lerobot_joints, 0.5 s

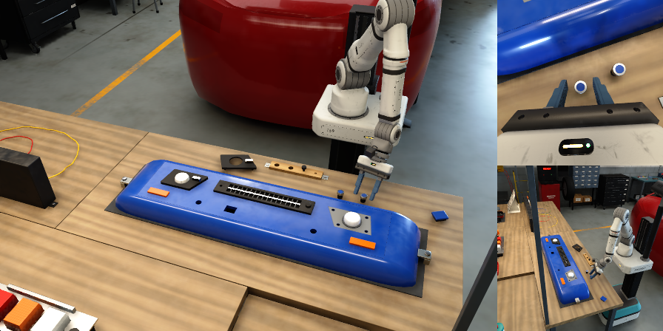R joints -31 33 138 -123 28 -14, 478 146 36, 54 -14 -83, -25 -97 0, 46. Torso joints 544. Base. Camera 1667 212 1060, -73 -30 -62, -36 93 -2
{"j1.pos": -30.7, "j2.pos": 32.7, "j3.pos": 137.9, "j4.pos": -122.8, "j5.pos": 27.9, "j6.pos": -14.2, "grip.pos": 42, "t1.pos": 544.2, "forward.pos": 0.0, "left.pos": 0.0, "turn_left.pos": 0.0}

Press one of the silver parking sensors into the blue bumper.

{"j1.pos": -30.7, "j2.pos": 32.8, "j3.pos": 137.9, "j4.pos": -122.8, "j5.pos": 27.9, "j6.pos": -14.2, "grip.pos": 9, "t1.pos": 544.2, "forward.pos": 0.0, "left.pos": 0.0, "turn_left.pos": 0.0}
